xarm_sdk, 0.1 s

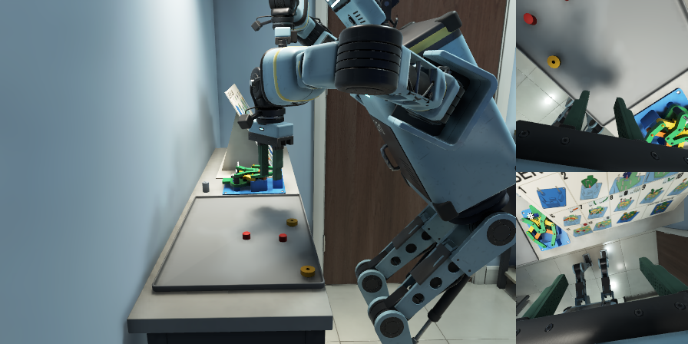R 397 -169 1146, 0 0 -100, 0 -100 0, 110. L 432 248 919, 1 -1 -100, 63 -77 1, 39. Base. Camera 406 1185 1181, 6 -96 -27, -100 -5 -3
right.set_servo_cartesian([397.4, -169.4, 1145.7, -179.9, 0.0, 0.0])
right.set_gripper_position(850)
left.set_servo_cartesian([431.7, 247.5, 919.4, 179.3, -0.1, 39.3])
left.set_gripper_position(301)
base.move(0.0, 0.0, 0.0)

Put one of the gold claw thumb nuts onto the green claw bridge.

right.set_servo_cartesian([397.6, -169.5, 1145.4, -180.0, 0.0, 0.0])
left.set_servo_cartesian([406.0, 298.3, 913.7, 179.8, 0.3, 35.1])
base.move(0.0, -0.1, 0.0)
